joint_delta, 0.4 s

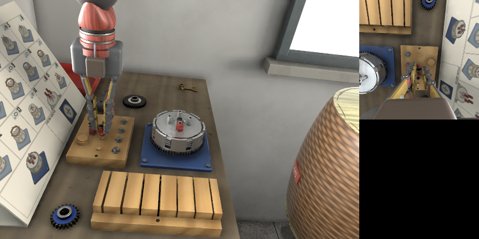R joints -7 35 21 84 0 39 -101, 668 74 896, 1 0 -100, 95 30 1, 14. Torso joints 263. Base. Camera 432 551 1256, 11 -83 -55, -97 -20 12

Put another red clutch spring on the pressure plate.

R516418510572499500494493 B500500500
